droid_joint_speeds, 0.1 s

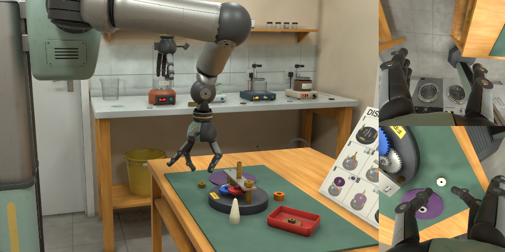R joints 84 22 -112 106 -68 -11 27, 429 -78 926, -1 0 -100, -83 56 1, 37, tips 0 -28 145, 23 98 133, 0 27 147, -23 100 132. L joints -20 129 9 116 -58 25 -137, 441 430 1165, 0 0 -100, 0 -100 0, 126, tips 0 76 145, 23 -74 147, 0 -74 147, -23 -74 147. Torso joints 876. Base. Camera 59 -1200 1320, 27 94 -22, 96 -28 1

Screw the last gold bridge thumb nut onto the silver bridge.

[-0.11, -0.03, -0.05, -0.11, 0.08, -0.07, -0.08, 0.70, 0.000, 0.000, 0.000, 0.000, 0.005, -0.009, 0.000, 0.000, 0.000, 0.000, 0.000, 0.000, 0.00, 0.00, 0.00, 0.00, 0.00, 0.00, 0.00, 0.00, 0.000, 0.000, 0.000, 0.000, 0.000, 0.000, 0.000, 0.000, 0.000, 0.000, 0.000, 0.000, 0.000, 0.000, 0.000, 0.00]
